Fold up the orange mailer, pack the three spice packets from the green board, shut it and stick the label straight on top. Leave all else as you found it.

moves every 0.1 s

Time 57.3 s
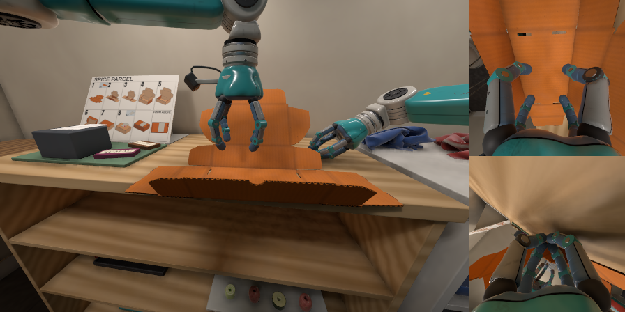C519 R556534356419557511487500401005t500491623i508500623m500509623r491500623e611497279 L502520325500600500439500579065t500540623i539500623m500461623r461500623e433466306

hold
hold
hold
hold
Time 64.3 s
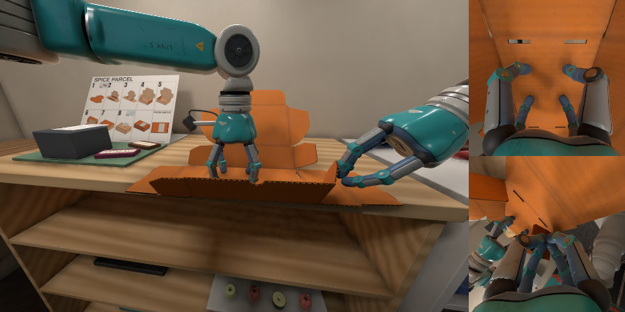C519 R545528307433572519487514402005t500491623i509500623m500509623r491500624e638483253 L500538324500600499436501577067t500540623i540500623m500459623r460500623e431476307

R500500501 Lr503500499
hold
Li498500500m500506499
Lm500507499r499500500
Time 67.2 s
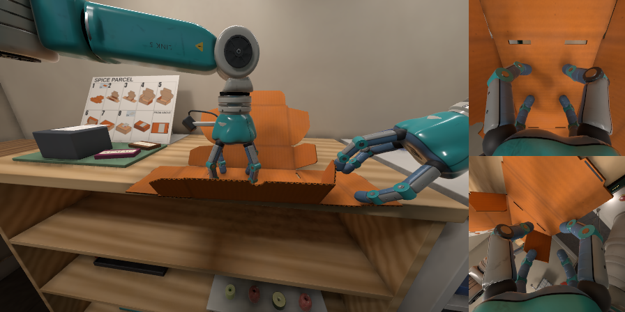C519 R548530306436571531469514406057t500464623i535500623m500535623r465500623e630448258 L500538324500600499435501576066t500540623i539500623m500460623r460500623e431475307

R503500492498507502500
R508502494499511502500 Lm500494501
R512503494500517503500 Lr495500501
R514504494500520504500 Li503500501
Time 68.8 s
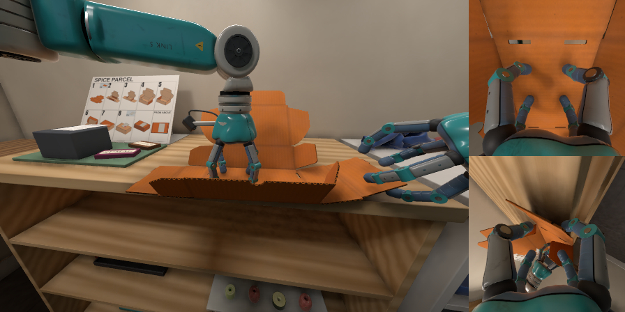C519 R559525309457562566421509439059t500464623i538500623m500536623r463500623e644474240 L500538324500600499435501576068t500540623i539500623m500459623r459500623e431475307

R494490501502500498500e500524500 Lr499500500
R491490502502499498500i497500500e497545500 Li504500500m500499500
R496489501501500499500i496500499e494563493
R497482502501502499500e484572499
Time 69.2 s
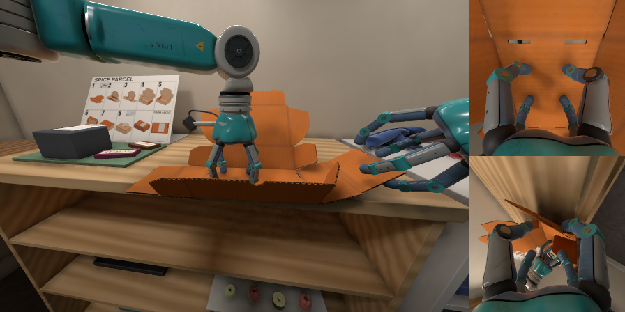C519 R557521309459562567421512440059t500464623i538500623m500536623r463500623e643492239 L500538324500600499435501576068t500540623i540500623m500458623r459500623e431475307

R490471506501502499500i496500499e474559519 Li504500501m500500501
R480464510500501500500e473528538 Lr500500501
R471465512497498504500 Lm500501501
R467471513494495509500i496500500
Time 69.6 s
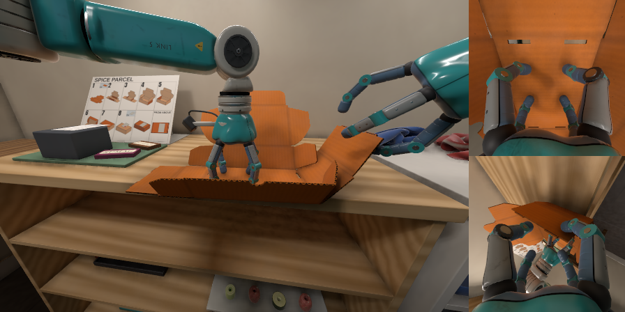C519 R547507313455562564422507438059t500464623i537500623m500536623r463500623e633507252 L500538324500600499435501576068t500540623i540500623m500459623r459500623e431475307

R471481513490493511500
R478490513487492511500 Lm500502501
R481494514486492511500 Lr501500500
R481496514485492511500
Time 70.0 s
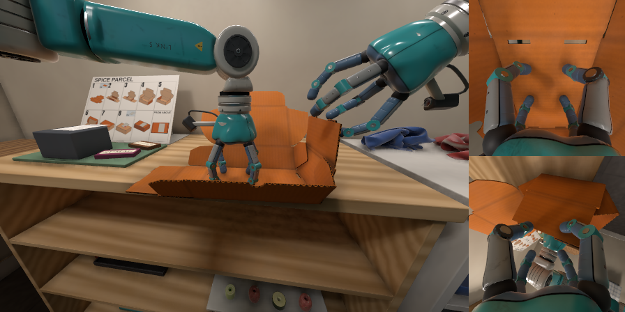C519 R537503318438564545430482430059t500464623i535500623m500536623r463500623e625506262 L500538324500600499435501576068t500540623i540500623m500459623r459500623e431475307

R482500514485492509500 Lm500503501
R483504514485492508500
R484505514484492507500i499500500
R484507514484493506500 Lm500503500
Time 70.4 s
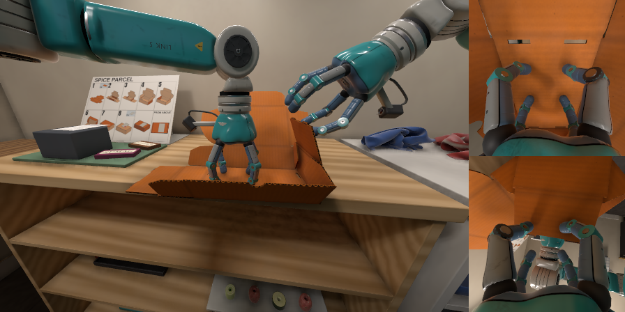C519 R529505324427565521443457430059t500464623i535500623m500536623r463500623e617508270 L500538324500600499436501577067t500540623i540500623m500459623r459500623e431476307

R484511516485494503500i500500499 Lm500504500r502500499
R485514515488495501500
R487515511494497499500i501500500 Li504500502r502500500
R489515506498499498500i502500501 Lr500500501
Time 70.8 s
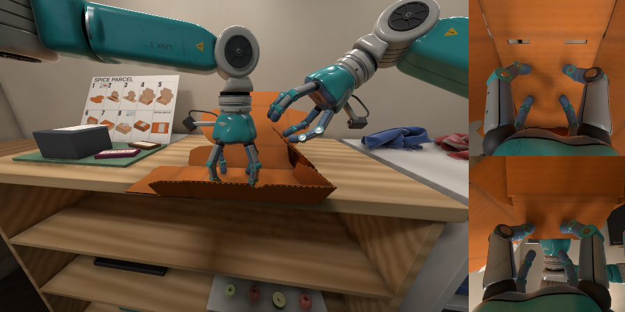C519 R523511328425566506448447433056t500467623i535500622m500536623r463500623e608508276 L500538324500600499436501577067t500540623i540500623m500459623r461500623e431476307

R492514503 Lm500505500
R494511502t500496501 Lr499500500
R497507501t500495501 Li504500501
Rt500494501i502500501
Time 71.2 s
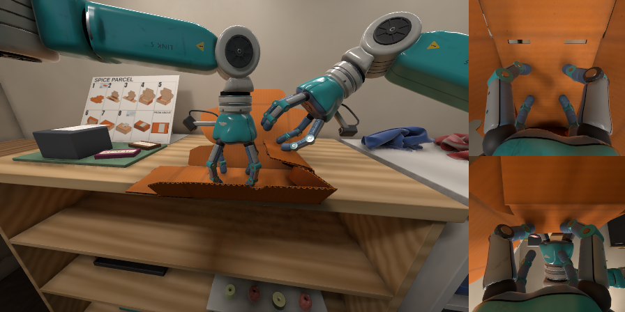C519 R521515329426566506447447433056t500467623i535500623m500536623r463500623e606509277 L500538324500600499436501577066t500540623i540500623m500460623r461500623e431475307

hold
Rt500493501i503500501 Lr499500500
R501501500t500493501 L498502499m500505500
Rt500493501 L498491499r498500500
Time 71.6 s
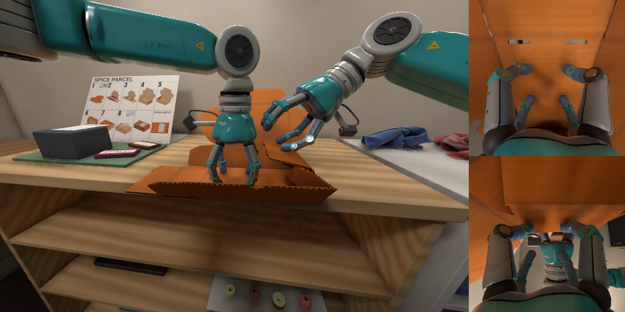C519 R521515329426566506448447433057t500465623i535500623m500536623r463500623e606509277 L500538324499600499436501576064t500540623i540500624m500462623r460500623e431475307

Rt500493501 L499475498r499500500
Rt500493501i503500500 L500457493i500500499m500499500
Rt500493501 L497453488502503500500t500503500i500500499m500494500r498500500
L488466486507513500500
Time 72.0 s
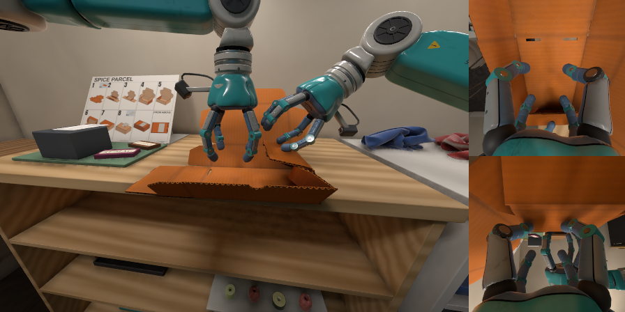C519 R521515329425566506448447433058t500464623i537500623m500536623r463500623e606509277 L499522320500600502439498579067t500541623i542500623m500461623r459500623e429467306

Rt500493502 L483482483511523501500t500504500i502500500m500494500r497500500
L491490477513527502500r497500500
L504493470514529504500t500503500i503500500m500496500r496500500
Ri499500500 L518498466514529506500
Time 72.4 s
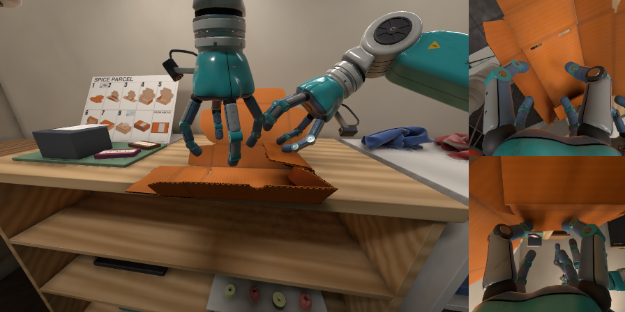C519 R521515329426566506448447433059t500464624i538500623m500536623r463500623e606509277 L497518310501597522476479595075t500545623i544500623m500456623r456500623e424461305

L527501466514528507500t500503500i503500500m500496500r496500500
L531505470514527508500
Ri499500500 L529506476514527509500t500503500i504500500m500496500r497500500
Rt500493500 L525507482515527511500i503500500
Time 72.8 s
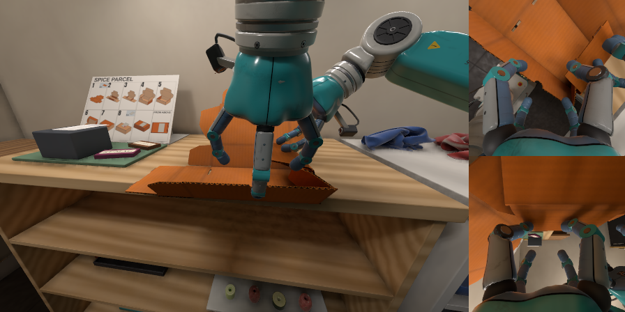C519 R521515329425566506448447433059t500464624i537500623m500536623r463500623e606509277 L510521299503591542520458589082t500548623i548500623m500452623r452500623e441458304

L519507489515526512500t500504500i504500500m500497500r497500500
L512506495515525513500r497500500
L506505500515524514500i503500500m500497500r497500500e522489491
Rt500494501 L502505503515523516500m500498500e519487491
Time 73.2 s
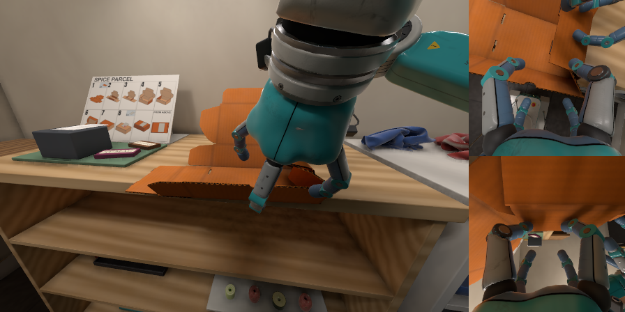C519 R521515329426566506448447433059t500463623i537500623m500536623r463500623e606509277 L515524298504579561559449562088t500551623i551500623m500449623r449500623e454454301

L499505507513520515500
L497506511508511508500
L498508513
L499508512
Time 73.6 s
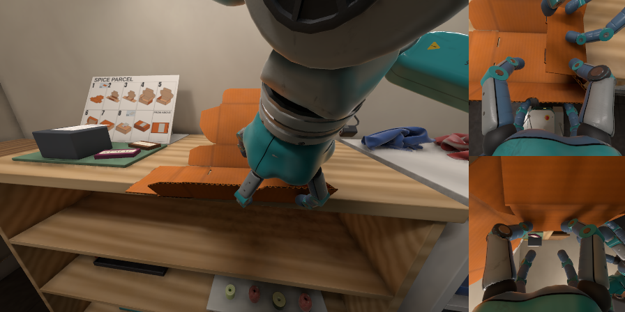C519 R521515329426566506448447433059t500463623i537500623m500536623r463500623e606509277 L514527303506574567572451548089t500551623i552500623m500449623r449500623e457453299

R502499500 L499506508
R506495499 L499503504
R514490500t500495501
R527486502
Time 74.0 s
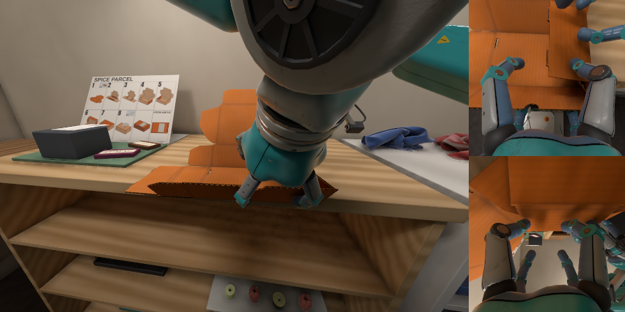C519 R525512329426567506447447433064t500458624i537500623m500536623r463500623e608508276 L514529304506574567572450548090t500552623i552500623m500449623r449500623e456454300

R536486505499504501500t500504500i497500500m500497500r503500500
R534492508493515505500t500505499 Lt500499501
R530498511488524509500t500506499i495500500m500496500r505500500
R530502514485527512500t500506500
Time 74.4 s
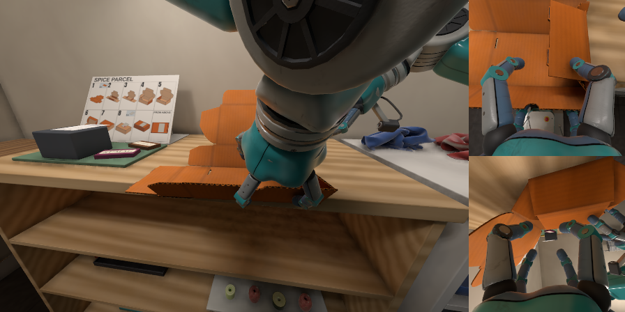C519 R540510334423561517439435456056t500464623i533500623m500533623r467500623e616508270 L514529304506573568572450548091t500553623i552500623m500449623r449500623e456454300

R532505519485527513500t500505500i496500500m500496500r504500500
R533510526485526514500t500505500i497500500 Lt500498500
R529513530485525515500t500506499i491500498m500491498r509500498e499516490
R518515533486522515500t500501500i499500500m500499500r501500500
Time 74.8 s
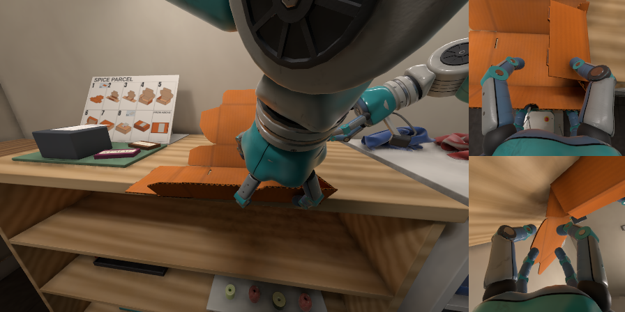C519 R553515346420549535446416496043t500470623i527500622m500527623r473500623e619513264 L514529304506573568572450548090t500553623i552500623m500449623r449500623e456454300

R508514531489517513500t500506499i492500498m500492498r509500498 Lt500497500
R502506518495509507500t500501501i502500501m500502501r498500501
hold
Rt500499500r496500501
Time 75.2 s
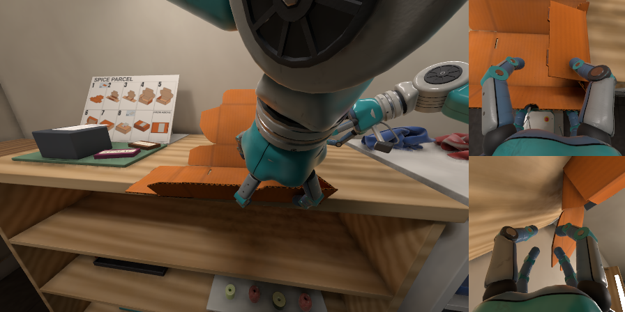C519 R554518353420545540455411508042t500472624i527500623m500527623r473500623e616516265 L514528304506573568572450548090t500552623i552500623m500449623r449500623e456454300

hold
R500499499 Lt500497501
hold
R500498499
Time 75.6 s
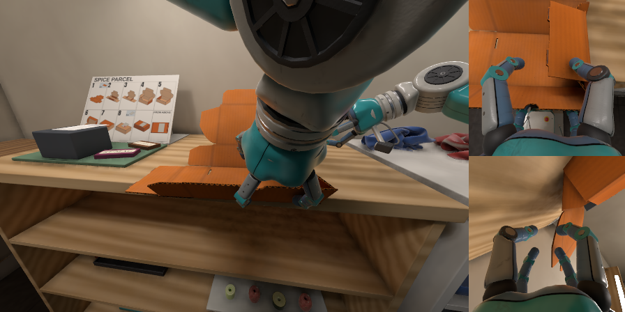C519 R554518353420545540454411508043t500472623i528500623m500528623r472500623e616516265 L514528304506573568572450548090t500552624i552500623m500449623r449500623e456454300

hold
Lt500497500
R500498499
hold
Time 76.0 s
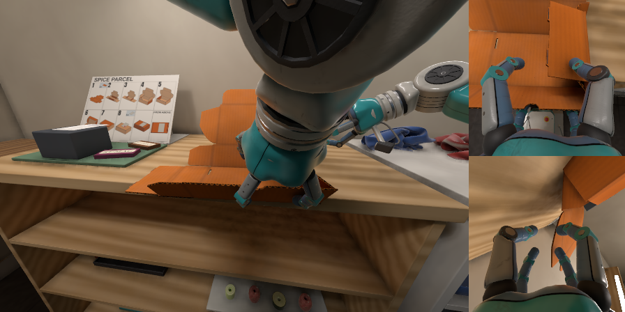C519 R554518353420545540454411508043t500472623i528500623m500528623r472500623e616516265 L514528304506573568572450548089t500552623i552500623m500449623r449500623e456454300

hold
R491498500499501500500
R479498502
R473498503 Lt500497500
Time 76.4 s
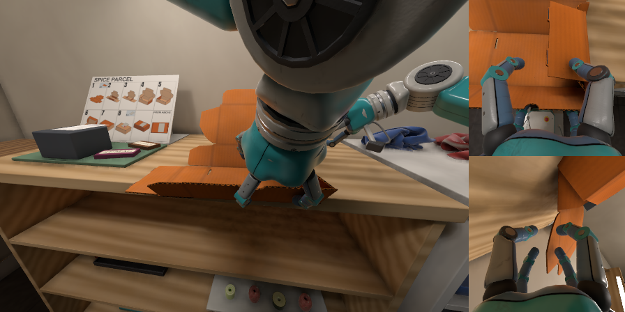C519 R548518353421545541454412509043t500472623i528500623m500528623r472500623e615516266 L514528304506573568572450548089t500552623i552500623m500449623r449500623e456454300

R475500504
R483500502
R493498501
hold
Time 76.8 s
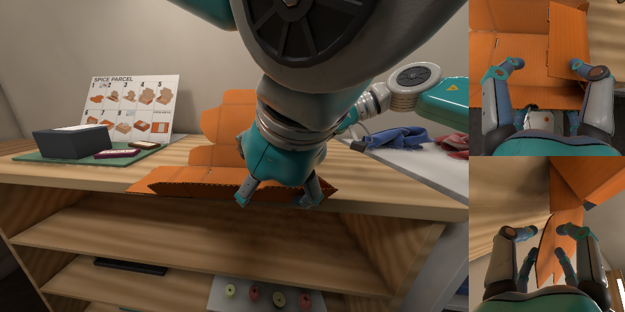C519 R542518354421545541454412509043t500472623i528500623m500528623r472500623e611516269 L514528304506573568572450548089t500551623i552500623m500449623r449500623e456454300

Rt500501500i498500500m500498500r502500500
Rt500504500i495500500m500495500r505500500
Ri495500500m500495500r505500500
Rt500504500i495500500m500494500r506500500
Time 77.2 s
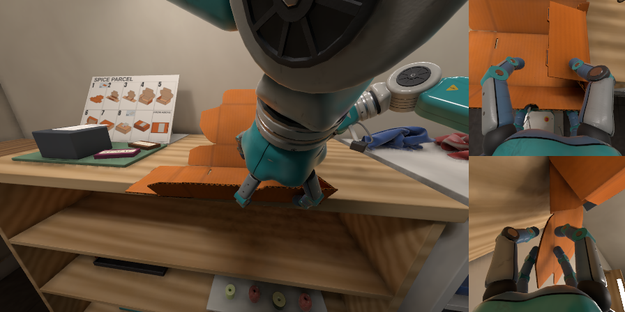C519 R542518354421545541454412509035t500475623i524500623m500524623r476500623e611516269 L514529304506573568572450548089t500551623i552500623m500449623r449500623e456454300

Rt500504500i495500500m500494500r506500500 Lt500498499
Rt500504500i495500500m500494500r506500500
Rt500504501i494500500m500494500r506500500
Rt500504501i494500500m500494500r506500500
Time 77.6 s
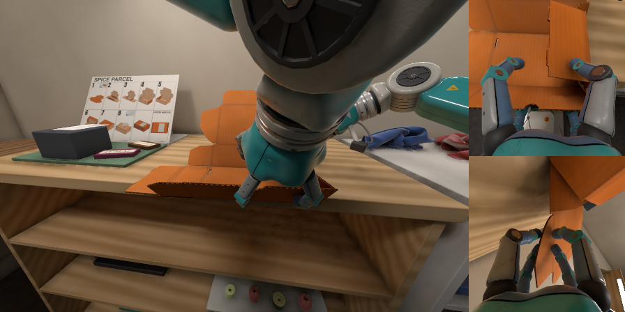C519 R542518354421545541454411509024t500480623i518500624m500518624r482500624e611516269 L514529304506574568572450548090t500552622i552500623m500449623r449500623e456454300

Rt500505500i494500500m500494500r506500500 Lt500497501
Rt500506499i494500499m500493499r506500499
Rt500506499i494500499m500493499r506500499
Rt500501500i494500500m500498499r505500500
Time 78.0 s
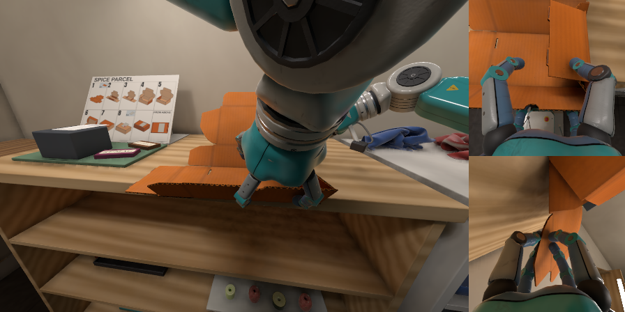C519 R542518354421545541454411509014t500486623i512500623m500513624r488500623e611516269 L514529304506573568572450548090t500552623i552500623m500449623r448500623e456454300

Rt500501499i499500499m500496498r502500499
Rt500506497i492500495m500489494r509500495
Rt500511494i485500490m500483490r516500489
Rt500513493i483500489m500480488r519500488
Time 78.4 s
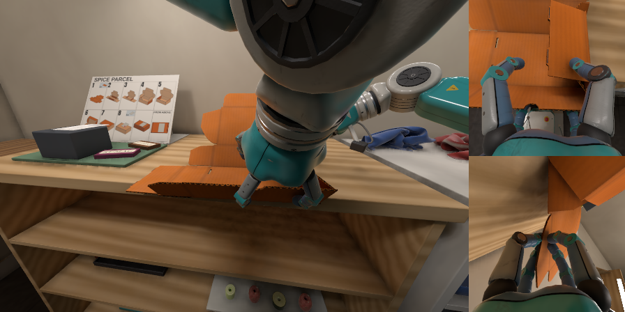C519 R542518354420545540455411509007t500489621i509500621m500509622r490500622e611517269 L514529304506573568572450548090t500552623i552500623m500449623r448500623e456454300

Rt500510494
Rt500509495m500484490 Lt500496501
Ri484500490
hold
Rr518500488 Lt500496500
L500499500499500501500
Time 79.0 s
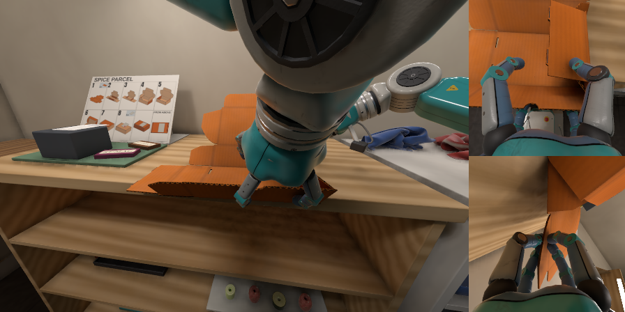C519 R542518354420545540455411509006t500490621i509500621m500509622r491500622e611517269 L514528304506573568572450548089t500552624i552500623m500449623r448500623e456454300

R500495495504497498500 L502498501497500501500
R499491489509492496500 L505497503494500500500
R499489485512489494500 L506496506493500499500
R498489483514487493500 L506496507492500499500
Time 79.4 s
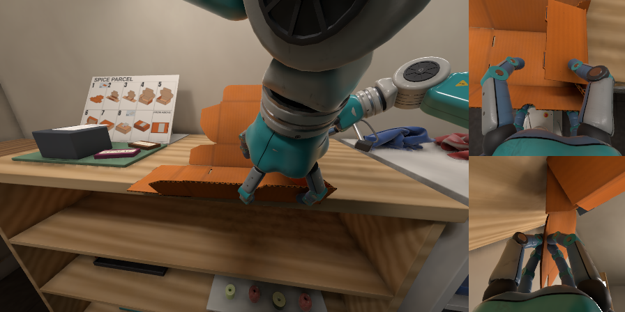C519 R542516351419545538450413495005t500490621i508500621m500508621r491500621e613516268 L515528306506578563572453551087t500550623i552500623m500449623r447500623e454454301

R498489481515486493500 L506496508492500499500t500499500
R498491480516485493500i486500491m500486492r516500490 L505497509492499499500
R498493480516485493500t500507496i487500492m500487493r515500491 L505497509492499499500t500500499r502500501
R498494481516486494500i488500493 L505497509493500499500t500501500
